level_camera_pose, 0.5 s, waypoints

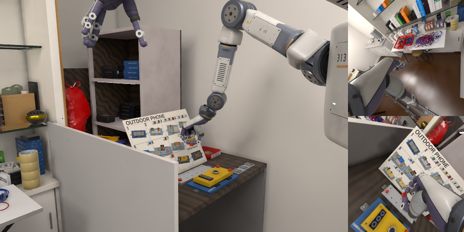R 71 331 1096, 0 100 0, -88 0 48, 3, tips 17 33 107, 19 58 108, 6 45 63, -10 43 56, -22 42 51. L -127 -53 624, 0 100 0, 100 0 1, 96, tips 15 12 123, 21 -106 124, 4 -106 125, -13 -107 122, -28 -104 102. Base. Camera 1311, 0 18 98, 100 1 0
R518583524500600500412500548003t500500500i500500500m500500500r500500500l500500500 L468487406500600500600500501096t500500500i500500500m500500500r500500500l500500500 B500500500

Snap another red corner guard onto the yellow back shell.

R525583520500600500403500522000t501509495i501491495
